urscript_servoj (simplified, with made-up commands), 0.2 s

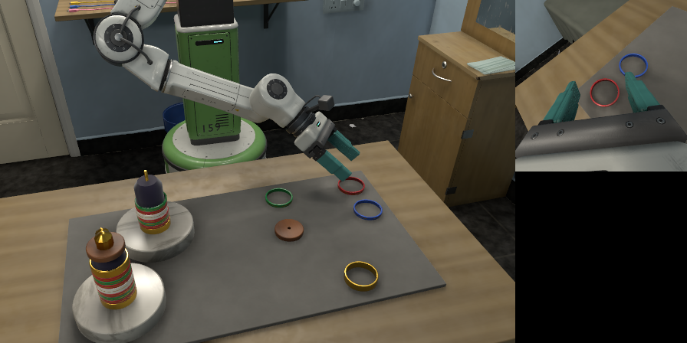R joints 63 53 -145 112 -22 -26 -115, 680 209 70, 45 67 -59, 83 -56 0, 73. Torso joints 538. Base. Camera 1478 -162 669, -79 17 -58, 21 98 -1
servoj([1.1066, 0.9245, -2.5267, 1.9537, -0.3864, -0.4524, -2.0157])
rq_move(56)
set_torso([0.538])
set_base([0.000, 0.000, 0.0000])

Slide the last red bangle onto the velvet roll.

servoj([1.1059, 0.8784, -2.5161, 1.8930, -0.3885, -0.4245, -2.0361])
